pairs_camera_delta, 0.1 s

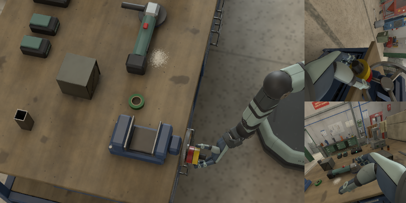R 301 -461 1881, -60 80 8, -75 -59 30, 81, tips 13 -10 103, 18 89 104, 3 90 105, -11 90 102. L 167 199 1859, -99 4 -14, 3 -89 -46, 73, tips 12 4 105, 18 -84 106, 3 -81 105, -11 -81 102. Camera 1791, -5 -43 -90

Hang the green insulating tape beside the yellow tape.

R: position x=+0 y=+0 z=+0 rotation rx=+0.0 ry=-0.1 rz=+0.0 | L: position x=+7 y=+1 z=-1 grip=-1 thumb thumb_x=+0 thumb_y=-1 thumb_z=-1 index index_x=+0 index_y=+1 index_z=+0 middle middle_x=+0 middle_y=+0 middle_z=+0 ring ring_x=+0 ring_y=-1 ring_z=+0
